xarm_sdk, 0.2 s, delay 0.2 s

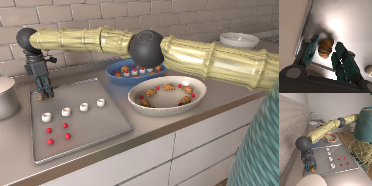R 938 270 37, -1 -1 -100, -100 1 1, 44. Base. Camera 107 366 475, 68 -51 -53, -60 -80 1
arm.set_servo_cartesian([938.2, 269.7, 37.1, 179.4, -0.6, -90.4])
arm.set_gripper_position(334)
base.move(0.0, 0.0, 0.0)

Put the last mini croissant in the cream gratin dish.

arm.set_servo_cartesian([937.7, 269.3, 25.3, 179.6, -0.7, -90.5])
